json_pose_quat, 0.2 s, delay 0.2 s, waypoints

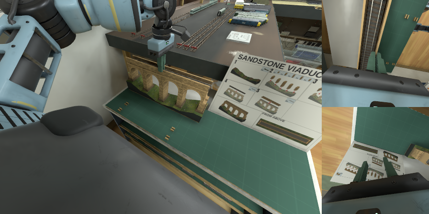R 600 -231 319, 1 0 -100, -50 87 0, 44. L 551 274 221, 0 0 -100, -100 0 0, 4. Base. Head 33 50. Camera 184 41 473, 54 35 -77, 54 -84 0
{"right": {"position": [0.600, -0.231, 0.319], "rotation": [0.006, -0.256, 0.967, -0.001], "gripper": 0.044}, "left": {"position": [0.551, 0.274, 0.221], "rotation": [0.000, -0.707, 0.707, 0.003], "gripper": 0.004}, "base": [0.000, 0.000, 0.000], "head": [0.568, 0.873]}

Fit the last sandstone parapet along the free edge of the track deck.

{"right": {"position": [0.600, -0.231, 0.320]}, "left": {"position": [0.551, 0.273, 0.215], "rotation": [0.005, -0.703, 0.711, -0.001], "gripper": 0.001}, "head": [0.556, 0.873]}
